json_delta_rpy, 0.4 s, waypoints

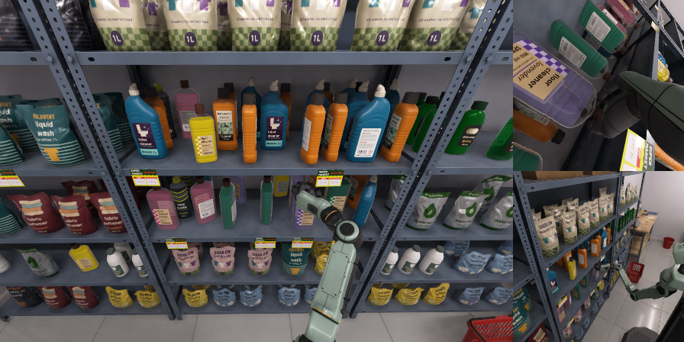R 800 -213 1015, 98 -22 4, 22 98 0, 29, tips 20 30 149, 31 78 150, 8 79 150, -13 52 67. Base. Head 0 31. Camera 120 0 1513, 85 0 -52, 0 -100 0

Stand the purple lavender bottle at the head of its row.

{"arm": {"position": {"x": -0.4, "y": 0.8, "z": -1.4}, "rotation": {"roll": -0.1, "pitch": 0.2, "yaw": 0.0}, "grip": 0.33, "thumb": {"thumb_x": 0.1, "thumb_y": -3.5, "thumb_z": -0.9}, "index": {"index_x": -0.1, "index_y": 7.5, "index_z": 0.0}, "middle": {"middle_x": 0.0, "middle_y": 5.3, "middle_z": 0.0}, "ring": {"ring_x": 0.0, "ring_y": -1.0, "ring_z": 4.5}}}
